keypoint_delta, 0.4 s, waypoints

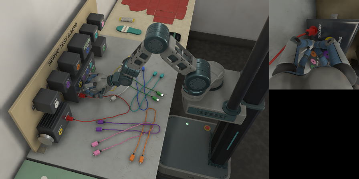R -246 1051 912, -82 53 20, -20 -60 78, 17, tips 0 -21 157, 13 0 154, 0 15 154, -28 0 159. Base. Camera 1932, 1 76 65, 100 -1 0

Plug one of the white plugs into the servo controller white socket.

R512508498496506476488462527t500486500i520500503m500520503r492500498 B500500500
